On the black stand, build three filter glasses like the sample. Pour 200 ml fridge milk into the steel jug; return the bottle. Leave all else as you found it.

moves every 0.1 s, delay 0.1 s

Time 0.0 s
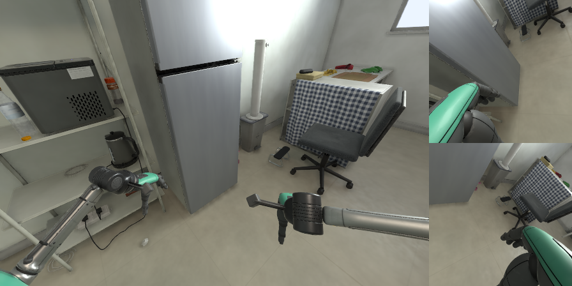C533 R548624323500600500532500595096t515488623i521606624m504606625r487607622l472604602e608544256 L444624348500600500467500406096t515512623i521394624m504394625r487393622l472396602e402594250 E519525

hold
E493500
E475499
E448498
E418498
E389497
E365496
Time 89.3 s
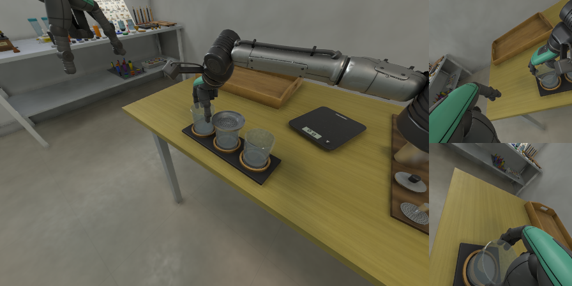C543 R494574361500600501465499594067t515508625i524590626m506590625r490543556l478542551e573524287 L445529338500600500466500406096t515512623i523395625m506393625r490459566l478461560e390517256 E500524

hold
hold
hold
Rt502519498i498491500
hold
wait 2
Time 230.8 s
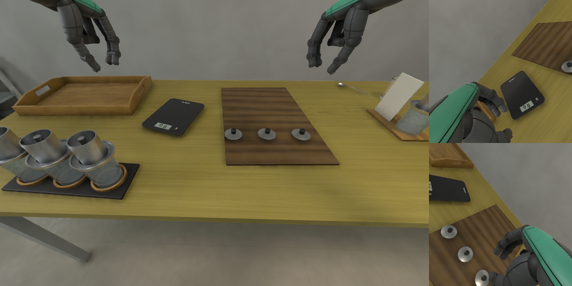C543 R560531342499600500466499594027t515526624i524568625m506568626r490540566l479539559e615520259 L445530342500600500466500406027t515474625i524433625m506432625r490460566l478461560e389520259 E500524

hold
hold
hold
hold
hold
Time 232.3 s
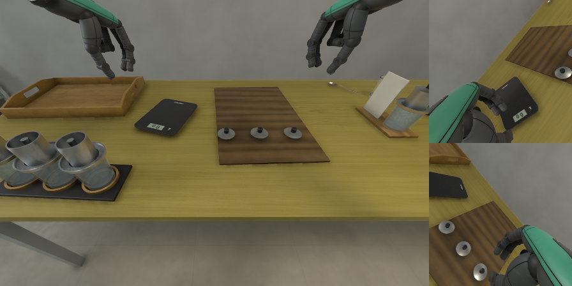C543 R560531342500600500466500594027t515526624i524568625m506568626r490540566l479539559e616520259 L455538344500600500464500407032t515477625i524430625m506429626r490460566l478461560e395521264 E500524

L542530510500503500500e517503518
L542530510501503500500
L541529510501503500500
L541530510500503500500
L542530511500503500500
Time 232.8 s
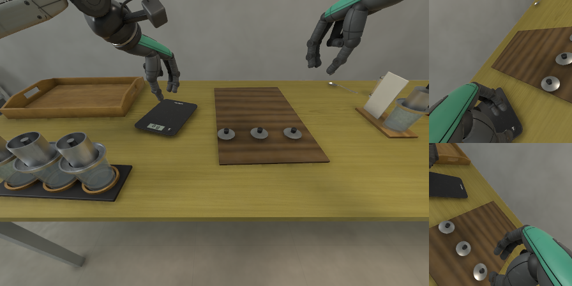C543 R560531342500600500466500594027t515526624i524568625m506568626r490540566l479539559e616520259 L477554350500600500459500409033t515477625i524430625m506429626r490460566l478461560e405525274 E500524

L542530510501504500500
L542529510501504500500e528508517
L541529510501503500500e530508516
L541529510501503499500e531510515
L540529509500503499500e532511513
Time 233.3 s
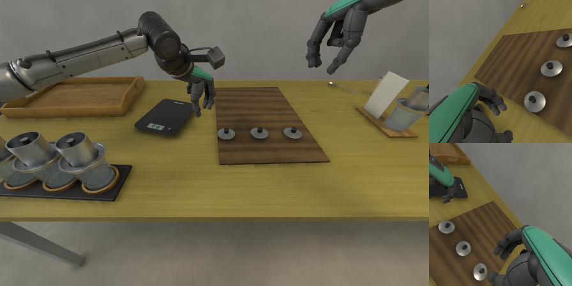C543 R560531342500600500466500594027t515526624i524568625m506568626r490540566l479539559e616520259 L499570355500600500453500412033t515477625i524430625m506429626r490460566l478461560e421530284 E500524

L534524508500502500500
L525518506501502500500
L515510504
L506504502
hold
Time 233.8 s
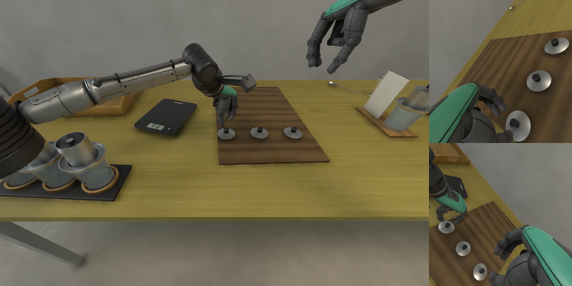C543 R560531342500600500466500594027t515526624i524568625m506568626r490540566l479539559e616519259 L513580358500600500450500413033t515477625i524430625m506429626r490460566l478461560e432533287 E500524

hold
hold
hold
L499508498
L499516497
L499520498
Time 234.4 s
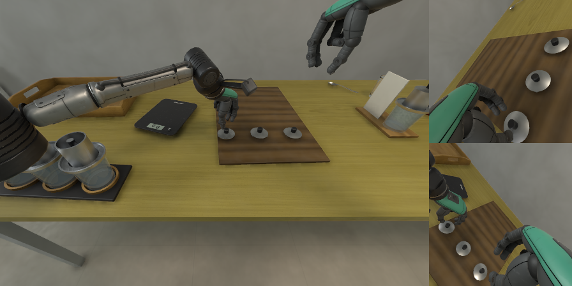C543 R560531342500600500466500594027t515526624i524568625m506568626r490540566l479539559e616520259 L513583358500600500450500413033t515477625i524430625m506429626r490460566l478461560e431535287 E500524

L499518500
L499511500
hold
hold
hold
Lt500494500i500505500m500505500
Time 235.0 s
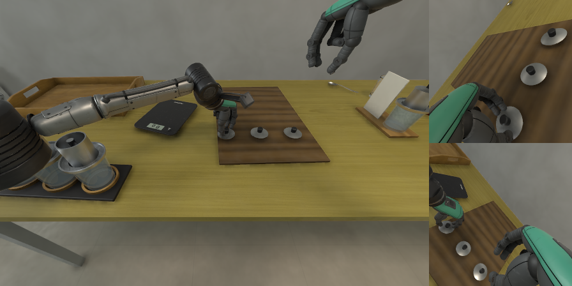C543 R560531342500600500466500594027t515526624i524568625m506568626r490540566l479539559e616520259 L513588358500600500450500413033t515477625i524430625m506429626r490460566l478461560e431538287 E500524

hold
Lt500494500i500505500m500505500
Lt500495500i500506500m500506500
Lt500496500i500505500m500505500
Lt500496500i500506500m500506500
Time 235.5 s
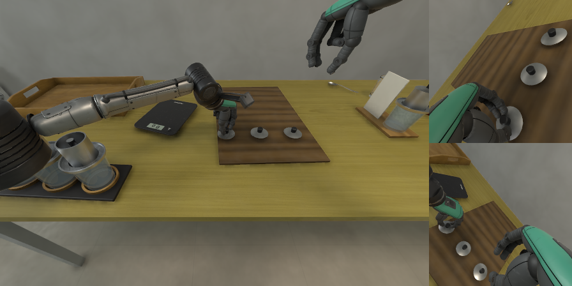C543 R560531342500600500466500594027t515526624i524568625m506568626r490540566l479539559e616520259 L513588358500600500450500413016t515469625i524438626m506437626r490460566l478461560e431537287 E500524

Lt500495500i500506500m500506500
Lt500495500i500506500m500506500
Lt500500499i500500499m500506500
Lt500495499i499503499m500502499
Lt501490497i499505498m500502498r500500499l501500498
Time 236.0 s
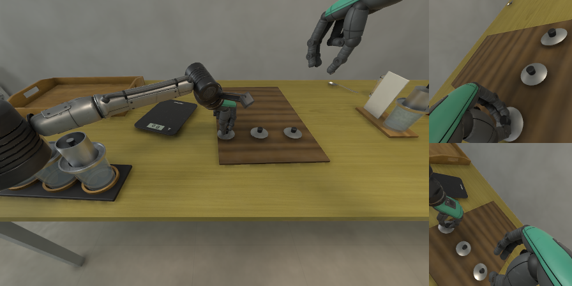C543 R560531342500600500466500594027t515526624i524568625m506568626r490540566l479539559e616520259 L513588358500600500450500413011t515469625i524441626m506443626r490460566l478461560e431537287 E500524

Lt501488497r500500497
Lt501490497m500503498l501500497
Lr500500497l501500497
Li498506498m500504498r500500497
Ll500500498
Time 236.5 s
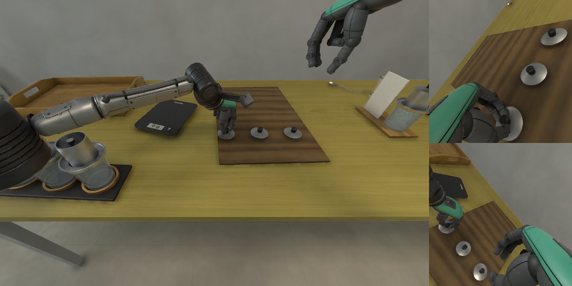C543 R560531342500600500466500594027t515526624i524568625m506568626r490540566l479539559e616520259 L513588358500600500450500413009t515466624i525441626m506442625r491460562l479461556e431537287 E500524

Lr500500497l500500498
Rt500497500i500503500m500503500 L500496499
L500491499r500500497l500499498
L500483500
L499475499e499486500
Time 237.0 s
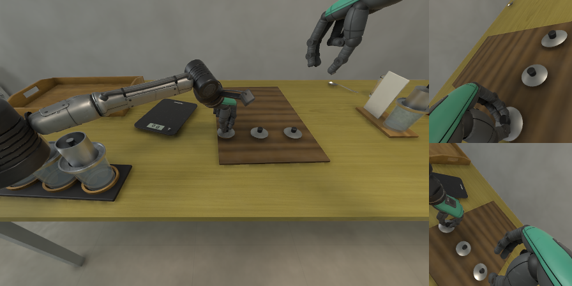C543 R560531342500600500466500594032t515523624i524570625m506570626r490540566l479539559e616519259 L513586358500600500450500413010t515467624i524441626m506443625r491460559l479460553e431537287 E500524

L490470497500499500500t502490497r499499499l500499498
L475467493500498500500
L464467490500498500500
L459468489500497500500r500499499l500499499
R498504501 L458469488499497500500t502489497i499507498e467487484
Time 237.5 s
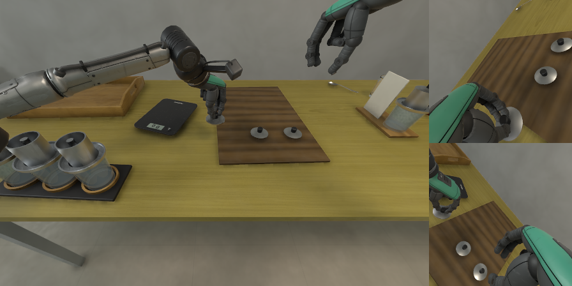C543 R560531342500600500466500594033t515523624i524571625m506571626r490540566l479539559e616520259 L499568354500600501453501412009t515466624i524441626m506443625r490459557l478459551e419529283 E500524

R495512504 L458469489499497500500t502488497m499505498r500499499e469487483
R491524508 L458468489499497501500r500498499e471489482
R486537513 L458469489499497501500e473491481
R483544516 L457468489500497500500t502488496i498508497m500504498e474491480
R482547517 L457468488500497500500e476493480
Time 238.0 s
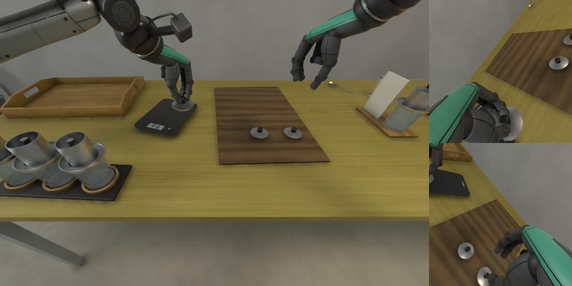C543 R555545347500600500466500594033t514523624i524571625m506571626r490540566l479539559e615524262 L477552348500600501458501409009t515466624i525441626m506443625r490457556l478458551e403523272 E500524

R482549517 L458470488499497500500e479492480
R482548518 L459469489499497500500
R482548517 L459469489500497500500
R483547516 L460471489500497501500
R485540514 L466475491499497501500
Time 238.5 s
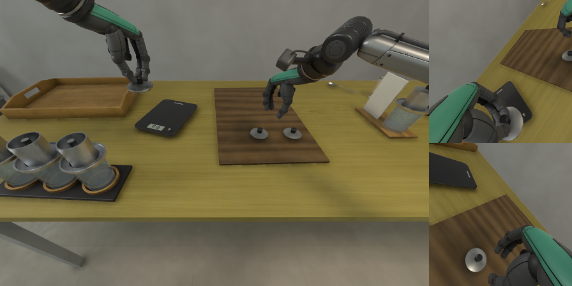C543 R546569356500600500465500594033t515523624i524571625m506571626r490540566l479539559e611530268 L457538343500600501463501407008t515466624i525441626m506443625r490457556l478458551e395521264 E500524

R489529511 L476482493499498500500
R494517506 L486489496
R498507502 L494494498
hold
hold
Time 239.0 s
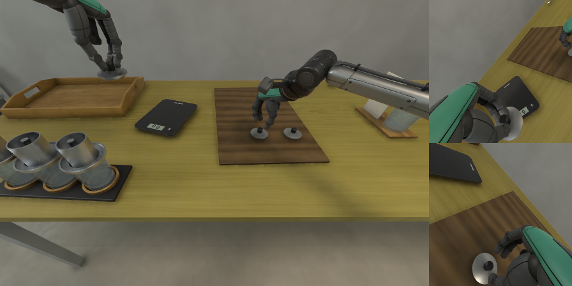C543 R542580359500600500466500594033t515523624i524571625m506571626r490540566l479539559e606536272 L448531341500600500465500406008t515466624i525441626m506443625r490457556l478458551e391520259 E500524

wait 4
R500498500
hold
hold
hold
R500508500e500499500
